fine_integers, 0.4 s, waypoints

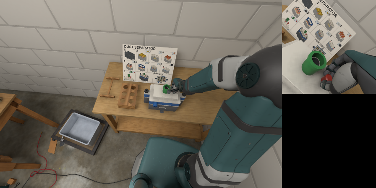R 481 143 180, 1 1 -100, 96 29 1, 12, tips 15 33 124, 22 59 124, 4 62 124. Base. Head 21 58. Camera 2 197 826, 49 19 -85, 35 -94 0
48088,14343,18020,18739,25144,200,1239,1520,3307,12372,2161,5905,12440,399,6188,12404,0,0,0,3602,10168

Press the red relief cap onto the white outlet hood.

48020,14421,18563,18760,25192,93,0,1724,5616,11578,2034,4551,11918,412,5530,12205,9,1,2,3571,10163
